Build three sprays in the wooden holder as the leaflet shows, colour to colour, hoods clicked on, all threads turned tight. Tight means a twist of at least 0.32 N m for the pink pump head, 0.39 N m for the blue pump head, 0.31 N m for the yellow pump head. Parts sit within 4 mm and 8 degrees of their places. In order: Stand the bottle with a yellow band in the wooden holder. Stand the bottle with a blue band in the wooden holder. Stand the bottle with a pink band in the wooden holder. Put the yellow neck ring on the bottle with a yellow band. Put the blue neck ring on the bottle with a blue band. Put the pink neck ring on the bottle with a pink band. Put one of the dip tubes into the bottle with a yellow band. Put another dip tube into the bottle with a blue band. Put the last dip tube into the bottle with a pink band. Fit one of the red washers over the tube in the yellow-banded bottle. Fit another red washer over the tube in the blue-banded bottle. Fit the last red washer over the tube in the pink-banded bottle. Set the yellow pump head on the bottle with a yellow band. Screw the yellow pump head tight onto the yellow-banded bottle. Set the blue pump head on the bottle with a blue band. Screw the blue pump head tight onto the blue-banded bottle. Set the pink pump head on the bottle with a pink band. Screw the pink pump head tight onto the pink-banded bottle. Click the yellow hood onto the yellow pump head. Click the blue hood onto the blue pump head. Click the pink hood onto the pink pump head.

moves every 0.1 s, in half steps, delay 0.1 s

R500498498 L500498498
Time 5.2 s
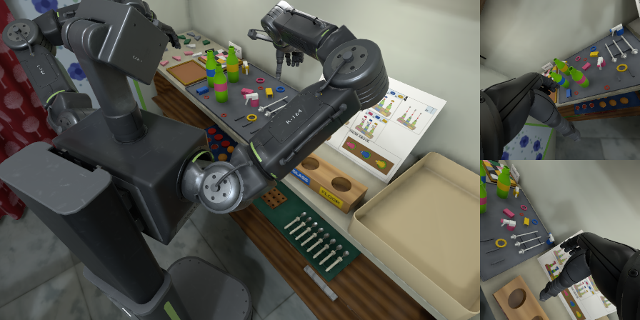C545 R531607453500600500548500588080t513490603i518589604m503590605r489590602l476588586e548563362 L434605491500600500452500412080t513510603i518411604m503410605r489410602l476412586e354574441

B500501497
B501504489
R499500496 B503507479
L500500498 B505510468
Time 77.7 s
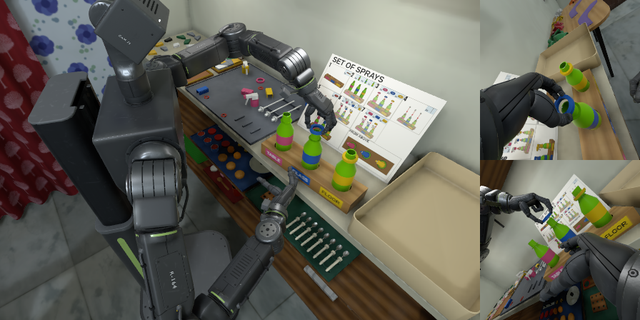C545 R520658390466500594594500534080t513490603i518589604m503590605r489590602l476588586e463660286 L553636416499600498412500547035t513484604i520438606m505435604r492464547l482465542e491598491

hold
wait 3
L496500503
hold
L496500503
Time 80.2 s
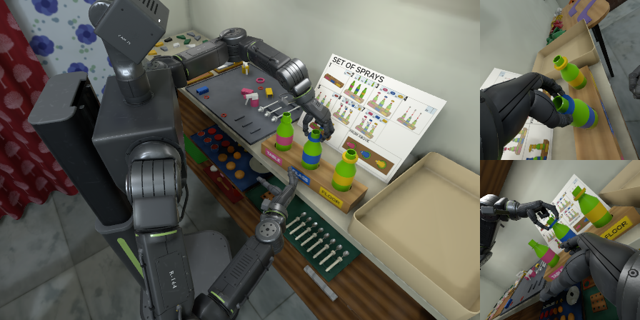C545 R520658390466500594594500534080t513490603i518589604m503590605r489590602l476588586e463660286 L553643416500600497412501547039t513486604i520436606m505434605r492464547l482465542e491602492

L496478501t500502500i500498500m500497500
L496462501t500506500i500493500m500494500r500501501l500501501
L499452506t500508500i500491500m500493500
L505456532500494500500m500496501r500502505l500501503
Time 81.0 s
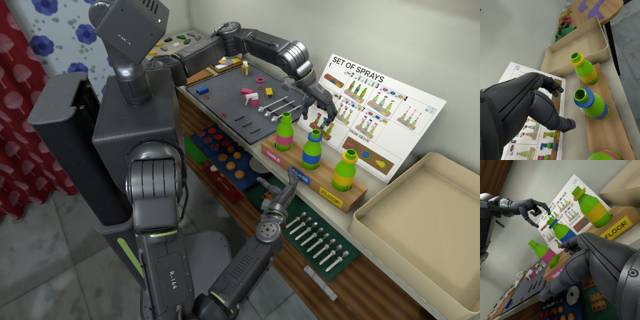C545 R520658390466500594594500534080t513490603i518589604m503590605r489590602l476588586e463660286 L555635431500600497407501537056t512495604i520426606m505427606r492466554l482467548e485599498

L518526633502466500500l500500502e450516546
L510528634500468500500e448520544
L500530634502470500500e444514543
L487530633502468500500
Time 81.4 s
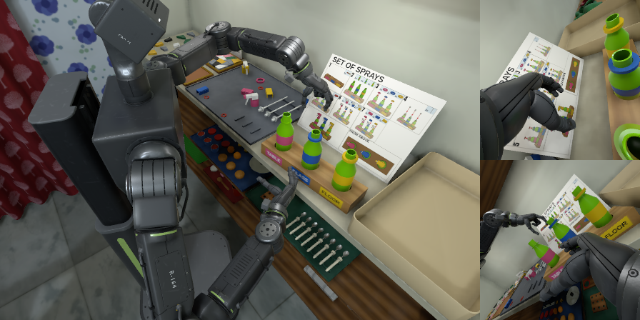C545 R520658390466500594594500534080t513490603i518589604m503590605r489590602l476588586e463660286 L558640454501600497402501518056t512495604i520426606m505427606r492466555l482467550e475602506

L479530632502466500500
L473530629502464500500
L466530628502464500500
L460530625500466502500
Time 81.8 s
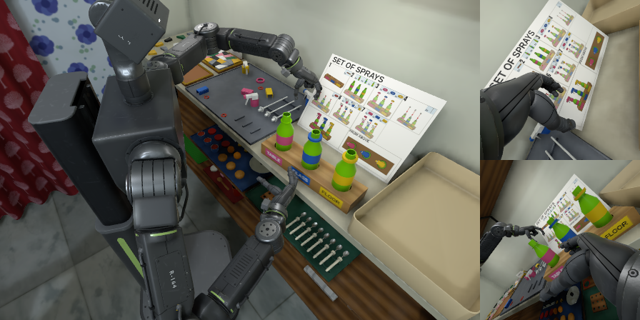C545 R520658390466500594594500534080t513490603i518589604m503590605r489590602l476588586e463660286 L554646478501600498400501496056t512495604i520426606m505427606r492466556l482467550e463605513

L456530626500468502500
L454530624502468502500
L452530624502468500500e436506522
L452530624502466500500e440502515
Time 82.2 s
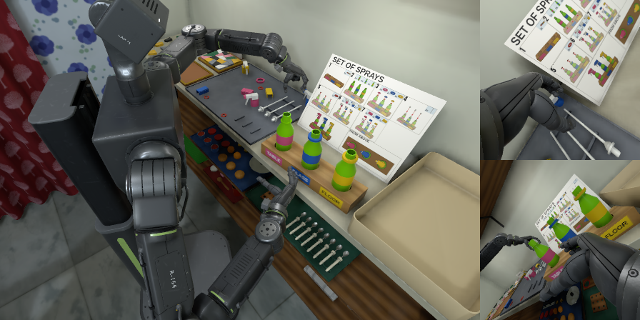C545 R520658390466500594594500534080t513490603i518589604m503590605r489590602l476588586e463660286 L546651500501600499403501476056t512495604i520426606m505427606r492466556l482467550e450607518

L452528624502466500500
L451528622502468502500
L453530622502468502500
L453530622500468502500
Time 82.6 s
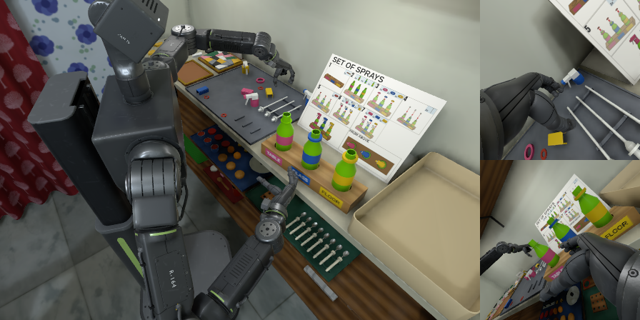C545 R520658390466500594594500534080t513490603i518589604m503590605r489590602l476588586e463660286 L538657523501600499410500457056t512495604i520426606m505427606r492466556l482467550e441608520

L454530624502468500500
L452530624502468500500
L452528624502468500500
L451528622502468500500
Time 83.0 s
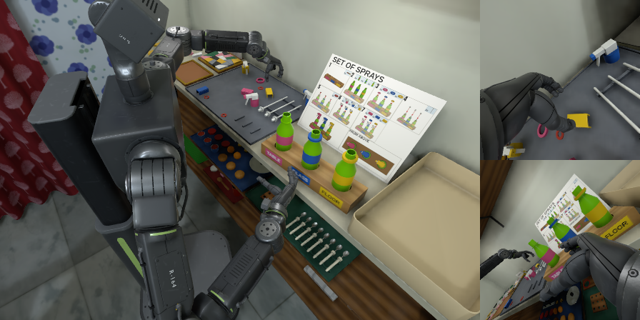C545 R520658390466500594594500534080t513490603i518589604m503590605r489590602l476588586e463660286 L530663545501600499420500441056t512495604i520426606m505427606r492466556l482467550e436609520

L453528622502466500500
L455532616502464500500
L459534607502466502500
L468536584502476502500e524506496
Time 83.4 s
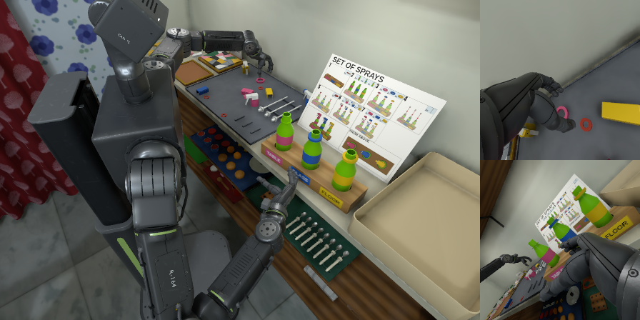C545 R520658390466500594594500534080t513490603i518589604m503590605r489590602l476588586e463660286 L522668566501600499434500425056t512495604i520426606m505427606r492466556l482467550e438611520

L477536560
L489522532
L496510513
hold
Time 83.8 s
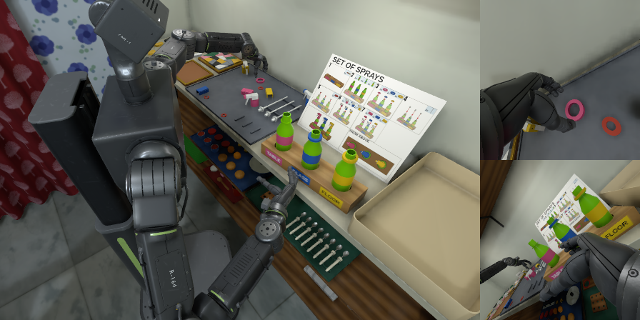C545 R520658390466500594594500534080t513490603i518589604m503590605r489590602l476588586e463660286 L519674575500600500438500422056t512495604i520426606m505427606r492466556l482467550e441612519

hold
hold
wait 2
L501496494
hold
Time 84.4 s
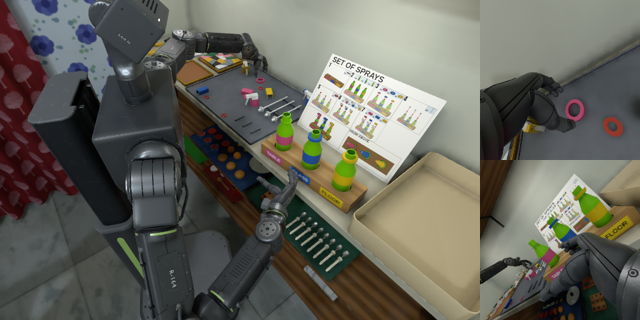C545 R520658390466500594594500534080t513490603i518589604m503590605r489590602l476588586e463660286 L519674574500600500438500422056t512495604i520426606m505427606r492466556l482467550e441612519

hold
hold
L499514496
L499530496
L499540496
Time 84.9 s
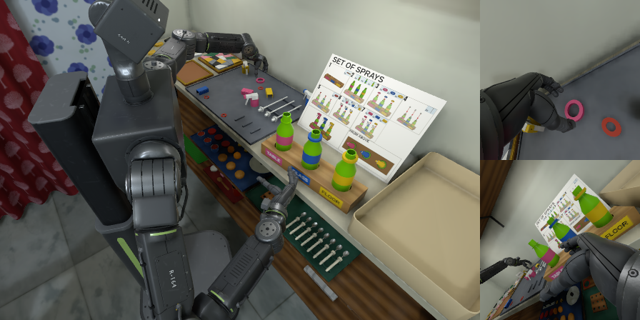C545 R520658390466500594594500534080t513490603i518589604m503590605r489590602l476588586e463660286 L519675574500600500438500422056t512495604i520426606m505427606r492466556l482467550e441612519

L499538496500498500500
L497528496
L498518498
L500508498
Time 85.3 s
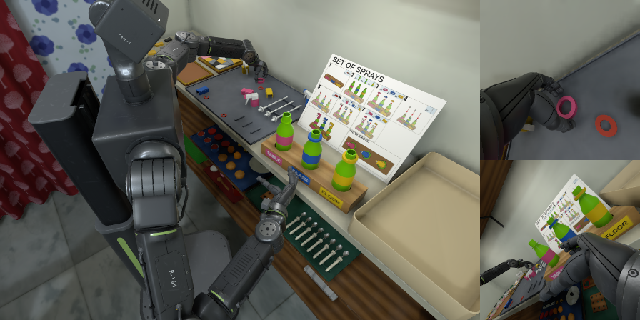C545 R520658390466500594594500534080t513490603i518589604m503590605r489590602l476588586e463660286 L519682574500600500438500421056t512495604i520426606m505427606r492466556l482467550e443614519

hold
hold
hold
Lt500495500i499504500m500505500
hold
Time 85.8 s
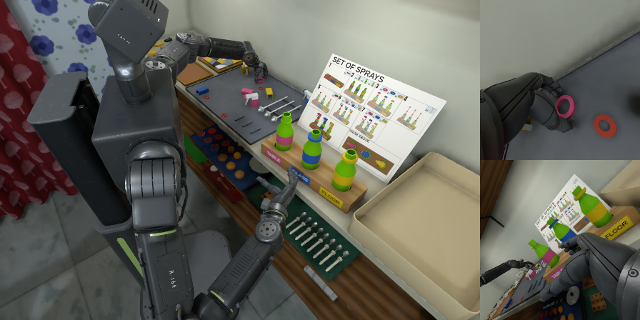C545 R520658390466500594594500534080t513490603i518589604m503590605r489590602l476588586e463660286 L519682574500600500439500421056t512495604i520426606m505427605r492466556l482467550e443614519

Lt500495500i500504500
L497502496t500495500i500504500m500505500
L497502496500500500500t500495500i500504500
Li500505500m501502500
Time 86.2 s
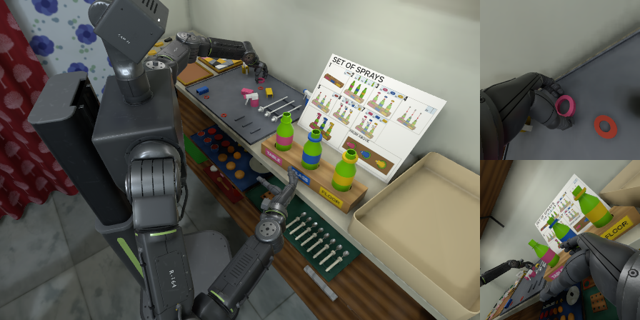C545 R520658390466500594594500534080t513490603i518589604m503590605r489590602l476588586e463660286 L520682574500600500439501421046t513489604i520432606m505428605r492466556l482467550e443615519

Lt500496500i500505500m501500500
Lt500496500i500505500
Li500506500
Lt500496500
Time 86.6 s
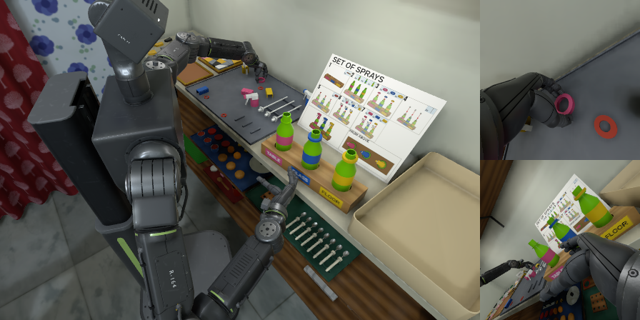C545 R520658390466500594594500534080t513490603i518589604m503590605r489590602l476588586e463660286 L519682574501600501439501421041t513485605i520433606m506428605r492466556l482467550e443615519

L497502496t500498500i500502500m500502500
Lt500493499i499505499m500504500r500500499l500500499
Lt501487498i499508499m499507499r500500497l500500498
Lt501486497i499509498m499506499l501500498
L498498498t502484497i499508499m500507499l501500498
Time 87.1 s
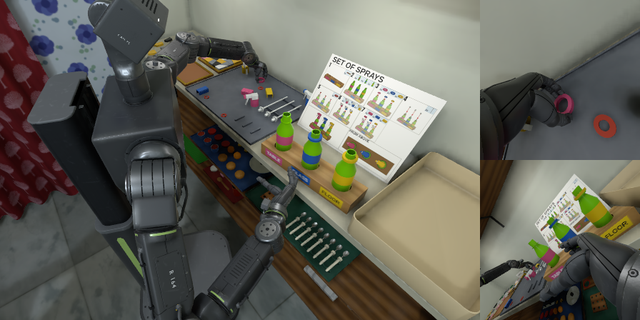C545 R520658390466500594594500534080t513490603i518589604m503590605r489590602l476588586e463660286 L519682574500600500439501421036t512483604i520436605m505433605r492466554l482467549e443614519

L500494500i500508499r500500498l501500498
L500488500r500500498l500500498
L498480498t501490498i500506499m500504499r500500498l500500498
L497474496i499506499r500500498l500500498
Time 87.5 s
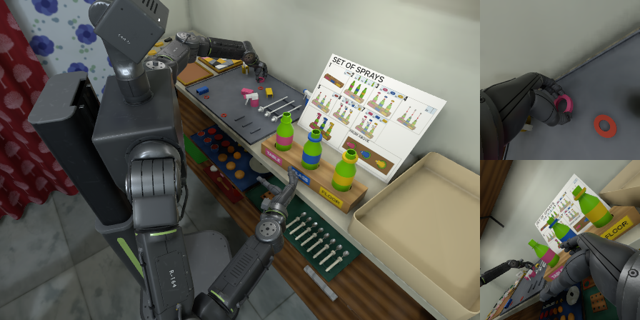C545 R521658390466500594594500534080t513490603i518589604m503590605r489590602l476588586e463660286 L519681574500600500439500421034t513481604i521437605m505433605r492466551l483467546e443614519

L497470496r500500498
L498470498r500500498l500499498
L498468498
L498472498
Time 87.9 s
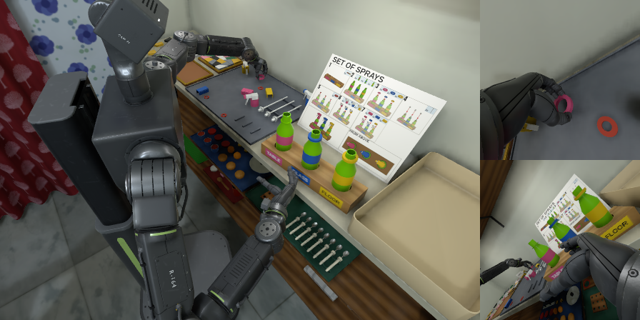C545 R520658390466500594594500534080t513490603i518589604m503590605r489590602l476588586e463660286 L519676574500600500439500421034t513482604i520436605m505433605r492466549l482466544e441613519

Lr499499499l500499499
L500490498
hold
hold
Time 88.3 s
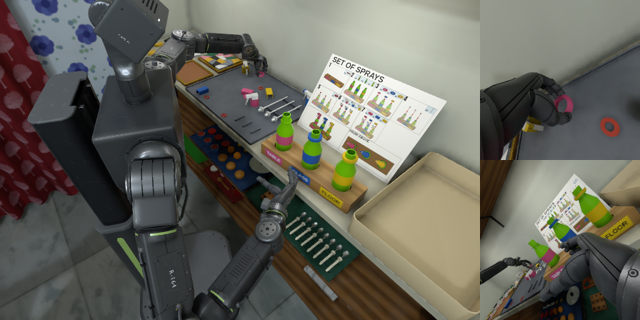C545 R520658390466500594594500534080t513490603i518589604m503590605r489590602l476588586e463660286 L519674574500600500439500421034t513482604i520436605m505433605r491465548l482465543e441612519

Lt500490498r500499499
L497484496500504500500
L499458492500510500500
L499432480500518500500
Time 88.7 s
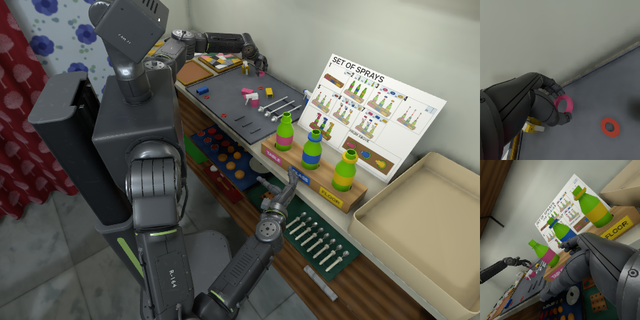C545 R520658390466500594594500534080t513490603i518589604m503590605r489590602l476588586e463660286 L519671573500600500437500423034t512482604i520436605m505433605r491465547l482465543e440611520

L502416457500528500500
L506418428500536500500
L508430404500540500500t502488497i499507499m500506499r500499500
L509446385500542500500t502486497i499508499
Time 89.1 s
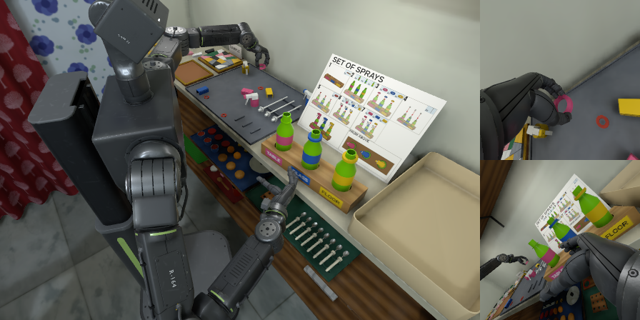C545 R520658390466500594594500534080t513490603i518589604m503590605r489590602l476588586e463660286 L520658563500600501423501436034t512482604i520436605m505433605r491464547l482465543e432608520

L509458373500542500500m500507499
L509464367498542500500
L510466365498542500500
L510468363498542500500t501485496
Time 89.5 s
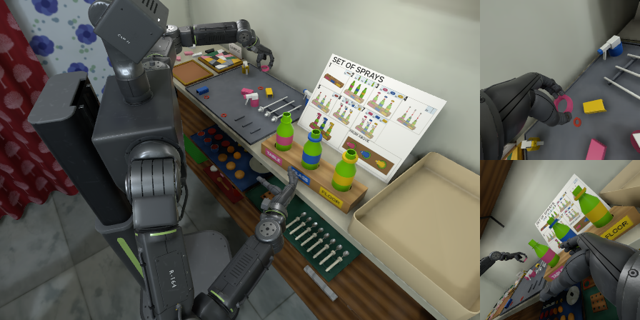C545 R520658390466500594594500534080t513490603i518589604m503590605r489590602l476588586e463660286 L522651541501600501410501457034t513481604i520437606m505433605r492464547l482465543e426607520

L510470363498542500500
L510470363498542500500
L510470365498542500500
L512470365498542502500
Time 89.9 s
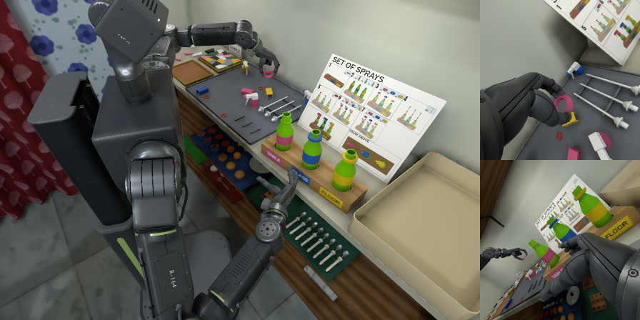C545 R520658390466500594594500534080t513490603i518589604m503590605r489590602l476588586e463660286 L525646517501600501402501481034t512481604i520437606m505433605r492464547l482465543e427607520

Re500500498 L512468365498542502500e535490501
L512468363498542500500
L510468365498542500500
L510470365498542500500
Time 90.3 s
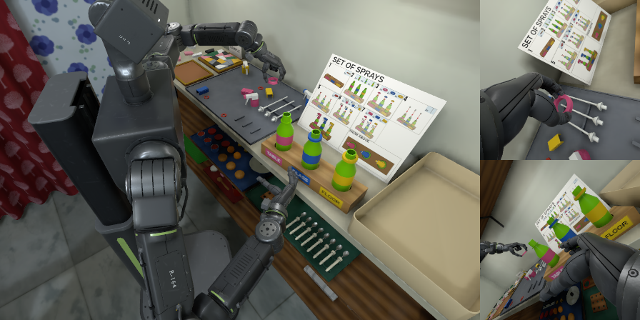C545 R520658390466500594594500534080t513490603i518589604m503590605r489590602l476588586e463660286 L527640494501600501400501507034t512481604i520437606m505433605r492464547l482465543e433605520

L510470365498542500500
L510470363498542500500
L510468363498542500500
L510470365498542500500e586478479
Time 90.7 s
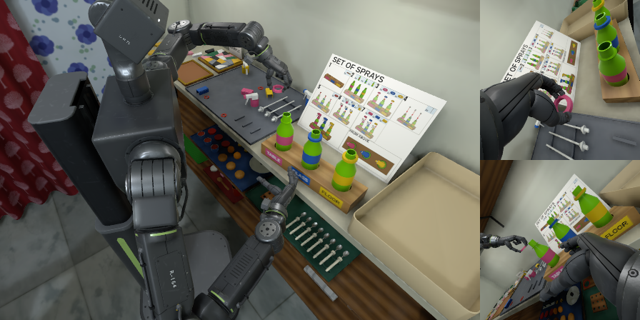C545 R520658390466500594594500534080t513490603i518589604m503590605r489590602l476588586e463660286 L529635470501600501405500532034t512481604i520437606m505433605r492464547l482465543e445603519

L511470367500542500500
L509478373500542500500
L507490384498540500500
L507506408498532500500
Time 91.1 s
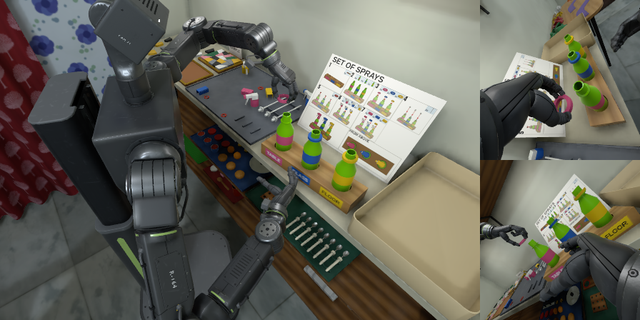C545 R520658390466500594594500534080t513490603i518589604m503590605r489590602l476588586e463661286 L531631448501600501416500555034t512481604i520437606m505433605r492464547l482465543e461600514

L503524439498520500500
L501530465
Lt502491498i499506499m500505499
hold
